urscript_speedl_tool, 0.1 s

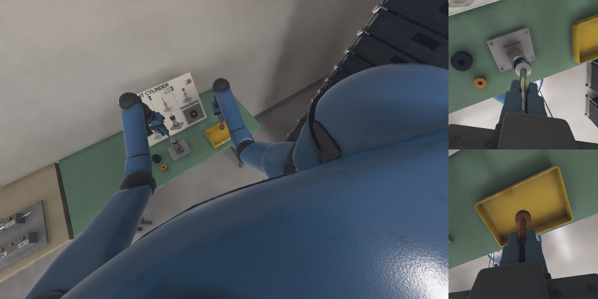R -15 727 555, 0 100 -1, 94 1 34, 11. L -299 671 426, 24 97 3, 96 -24 11, 11. Base. Camera 1750, 0 90 44, 100 0 0

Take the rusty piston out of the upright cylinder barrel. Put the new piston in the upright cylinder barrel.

speedl(in_tool([-0.003, 0.011, 0.004, 0.00, -0.01, 0.03]), a=5) # right
rq_move(255) # right
speedl(in_tool([0.000, 0.000, 0.000, 0.00, 0.00, 0.00]), a=5) # left
rq_move(255) # left
set_base([0.000, 0.000, 0.00])
